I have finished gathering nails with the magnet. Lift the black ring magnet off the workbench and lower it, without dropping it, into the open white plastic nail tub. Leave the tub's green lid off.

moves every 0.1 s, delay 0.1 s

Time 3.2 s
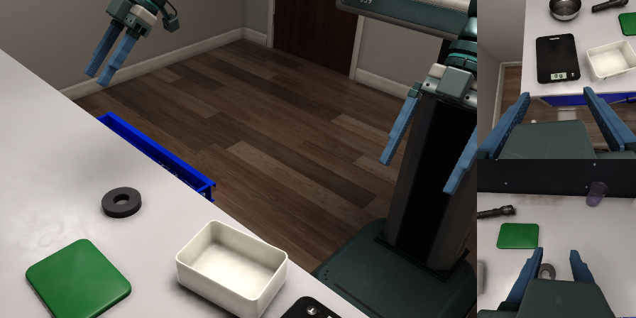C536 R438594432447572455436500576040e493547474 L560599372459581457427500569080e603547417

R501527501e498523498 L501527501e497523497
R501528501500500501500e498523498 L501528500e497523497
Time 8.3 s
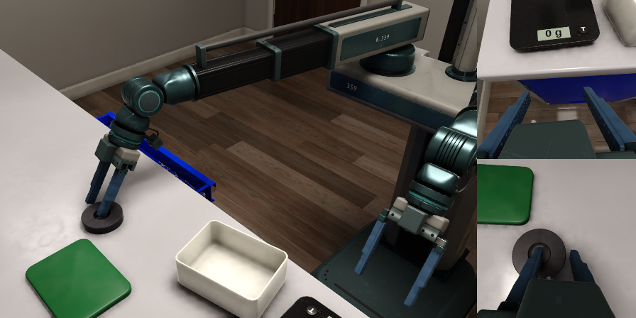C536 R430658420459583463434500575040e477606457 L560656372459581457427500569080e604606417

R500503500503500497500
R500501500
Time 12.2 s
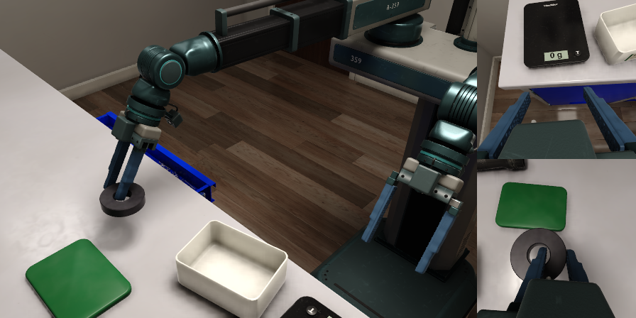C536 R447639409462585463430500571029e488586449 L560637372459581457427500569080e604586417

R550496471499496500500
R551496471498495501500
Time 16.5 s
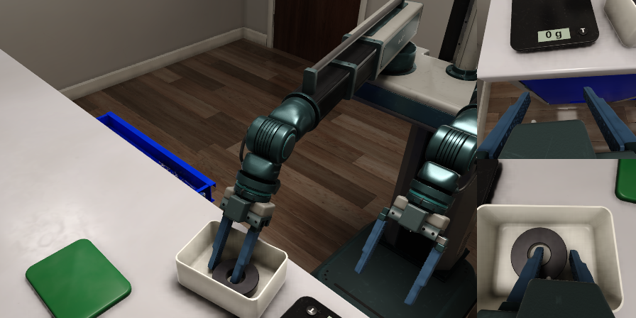C536 R496659380469586459420500561038e529605427 L560656372459581457427500569080e603605417

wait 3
R500496501 L501497501
R500490501e500492501 L501491501e500492500
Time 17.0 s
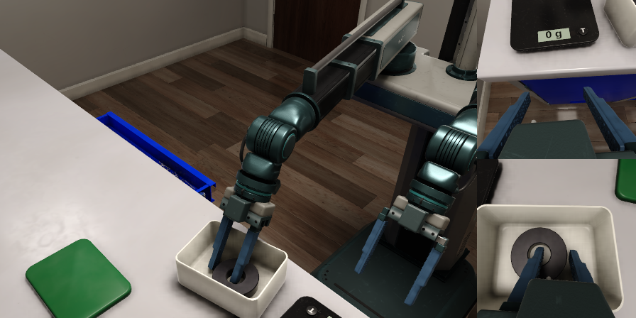C536 R496659380469586459420500561038e529605427 L560656372459581457427500569080e603605417

R500482501e500484501 L501482501e500484500
R501474501e501479502 L500474501e501479501
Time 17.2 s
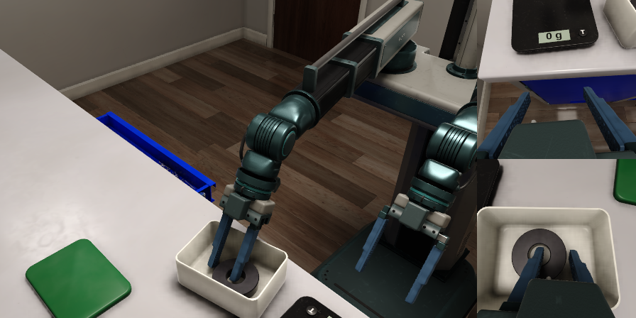C536 R496657380469586459420500561038e529604427 L560654372459581457427500569080e603604417

R501469501e503476504 L500469501e502476503
R501469501e503477503 L500469501e502477502
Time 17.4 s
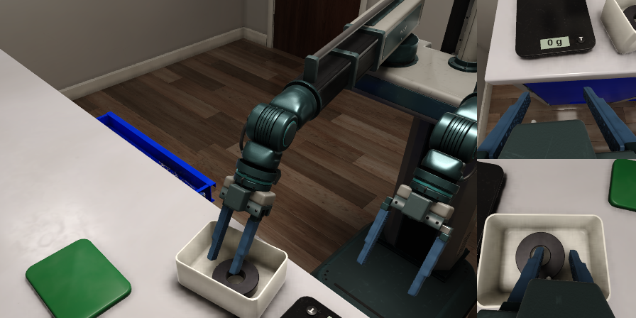C536 R496652380469585459420500561038e529599427 L560648372459580457427500569080e604599417

R500470500e501477502 L501471501e501477501
R500471500501500499500e500477501 L501472500e500477500
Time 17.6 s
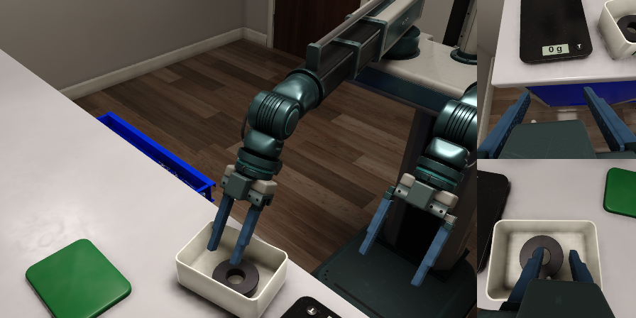C536 R496646381468585458420500561038e529594428 L560643372458580456427500569080e604594418

R501473501e499477500 L501474500e499477499
R501479501e498479498 L500480501e497479497
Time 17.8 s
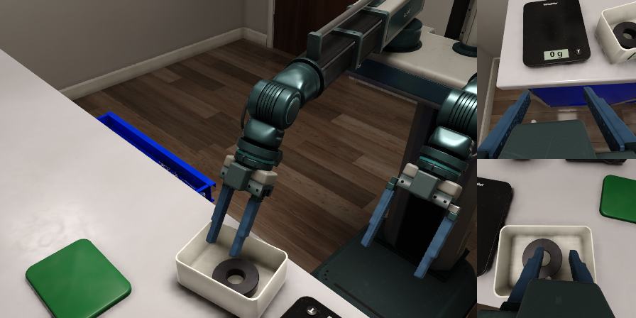C536 R496641380468585458420500561038e529589428 L560638372458580456427500569080e604589418

R501488501e498488498 L500488501e498488498
hold
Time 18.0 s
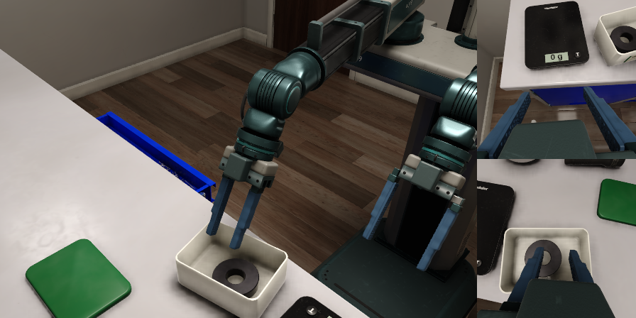C536 R496637380469586459420500561038e529584427 L560634372459581457427500569080e604584417

hold
L501499501
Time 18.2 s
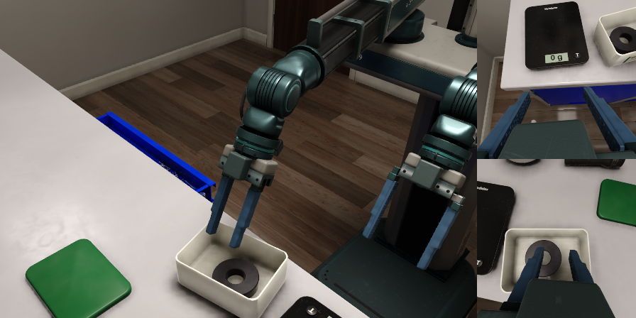C536 R496637380469586459420500561038e529583427 L560634372459581457427500569080e603583417

hold
R501498502500500500540
R505497508499500501540
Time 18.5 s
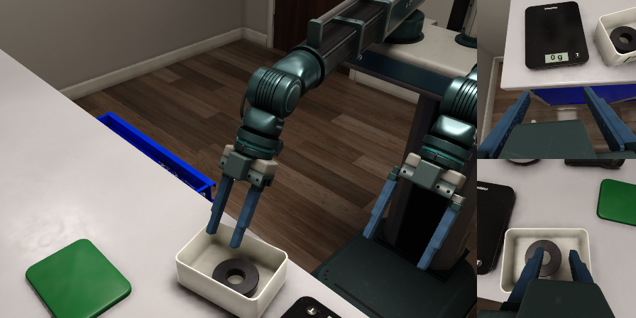C536 R496637380469586459420500561038e529583427 L560634372459581457427500569080e603583417

R510495516498500502540
R518492527496500503540
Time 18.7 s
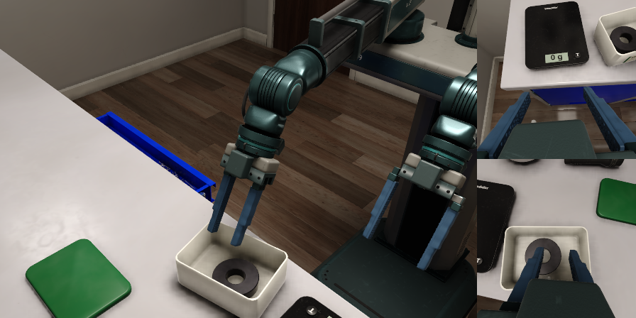C536 R497637382468585458421500561038e530583428 L560634372459581457427500569080e603583417

R523490534495500504540
R522491532495500504534
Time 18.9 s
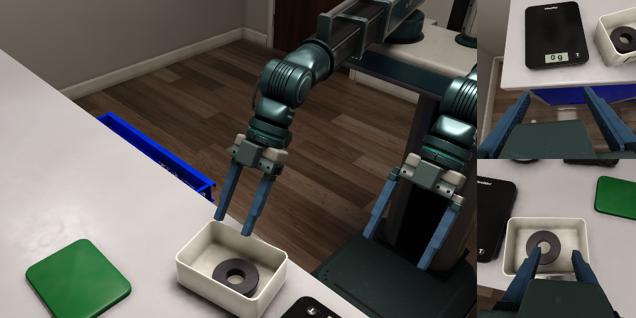C536 R501636388466583456421500561053e534583434 L560634372459581457427500569080e603583417

R516493524496500503500
R508496512
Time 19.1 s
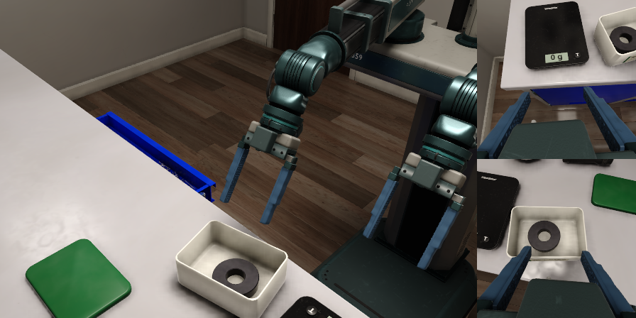C536 R505634395464581453421500561078e540583443 L560634372459581457427500569080e603583417

R503498505
hold
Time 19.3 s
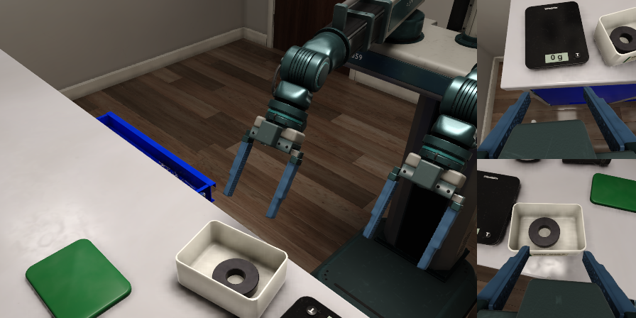C536 R506634397463580452421500561080e542583447 L560634372459581457427500569080e603583417

hold
hold
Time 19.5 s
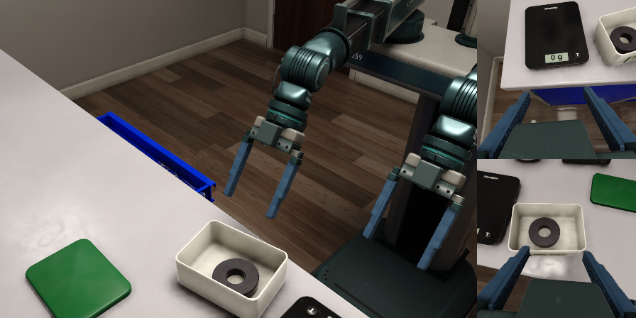C536 R506634396463580452421500561080e543583447 L560634372459581457427500569080e603583417

hold
hold
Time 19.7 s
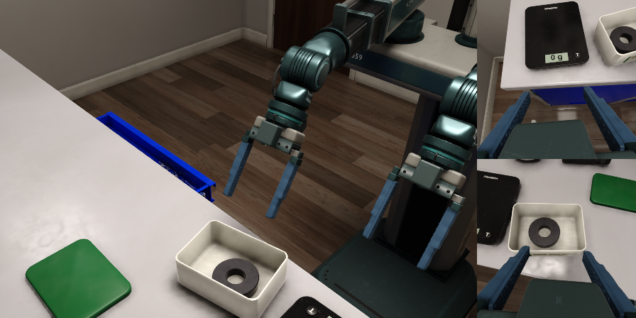C536 R506634396463580452421500561080e543583447 L560634372459581457427500569080e603583417

hold
hold
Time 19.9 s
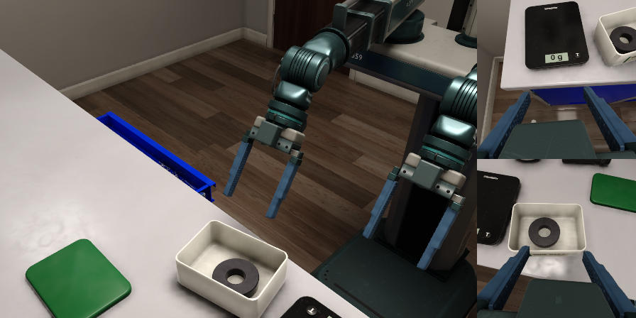C536 R506634397463580452421500561080e542583447 L560634372459581457427500569080e603583417

hold
hold
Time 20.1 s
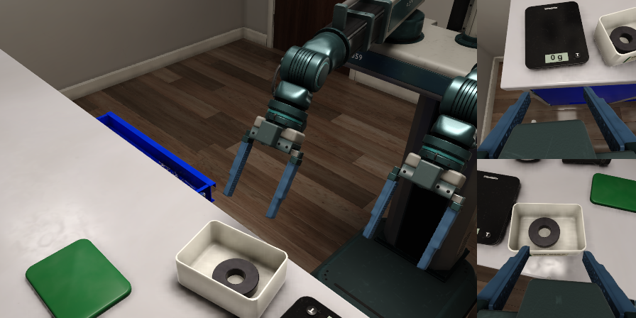C536 R506634397463580452421500561080e542583447 L560634372459581457427500569080e603583417

done
